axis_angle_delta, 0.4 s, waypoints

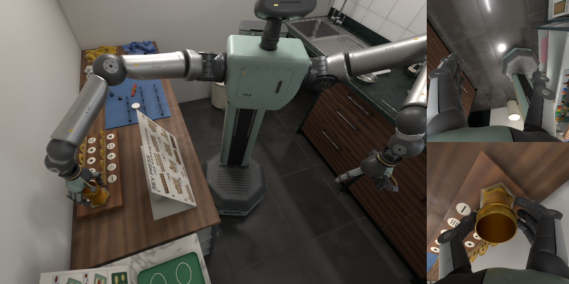R 482 -672 891, 0 1 -100, 91 -41 -1, 70, tips 0 -45 145, 23 40 147, 0 43 147, -23 39 147. L 435 372 1015, 0 0 -100, 0 -100 0, 126, tips 0 76 145, 23 -74 147, 0 -74 147, -23 -74 147. Base. Camera 822 -192 1706, -61 1 -79, -4 100 4

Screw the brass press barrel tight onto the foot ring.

right position: 0.0 0.0 0.0; rotation: 0.00 -0.01 1.00 44.6; gripper: 6.8; thumb: 0.0 0.0 0.0; index: 0.0 0.2 0.0; middle: 0.0 -0.1 0.0; ring: 0.0 0.3 0.0
left position: 0.0 0.0 0.0; rotation: 0.75 -0.66 0.02 0.1
base: 0.0 0.0 0.0
